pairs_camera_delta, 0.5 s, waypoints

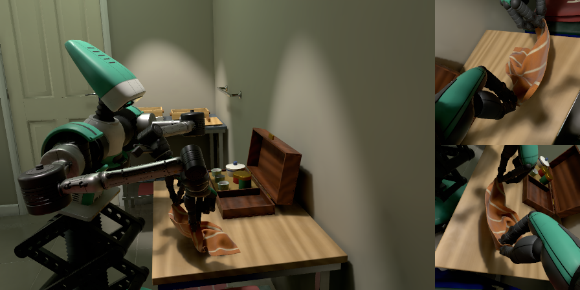R -60 211 966, -1 98 18, 10 -18 98, 0, tips 15 40 125, 25 50 125, 8 51 125, -10 43 56, -22 42 51. L -123 174 1140, -3 97 26, -93 -12 35, 0, tips 14 -38 126, 24 -48 125, 6 -49 125, -10 -43 56, -22 -42 51. Base. Camera 547, -3 -97 -24

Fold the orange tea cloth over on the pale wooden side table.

R: position x=-18 y=-73 z=-24 rotation rx=-3.9 ry=+22.1 rz=+7.7 thumb thumb_x=+2 thumb_y=+20 thumb_z=-8 index index_x=-3 index_y=-9 index_z=-4 middle middle_x=-2 middle_y=-8 middle_z=-4 ring ring_x=+0 ring_y=+0 ring_z=+0 little little_x=+0 little_y=+0 little_z=+0 | L: position x=-7 y=-70 z=-9 rotation rx=+1.8 ry=-5.0 rz=+3.7 thumb thumb_x=+2 thumb_y=-23 thumb_z=-9 index index_x=-3 index_y=+8 index_z=-4 middle middle_x=-1 middle_y=+8 middle_z=-4 ring ring_x=+0 ring_y=+0 ring_z=+0 little little_x=+1 little_y=+1 little_z=+0 | base forward=+0 left=+0 turn_left=+0.0
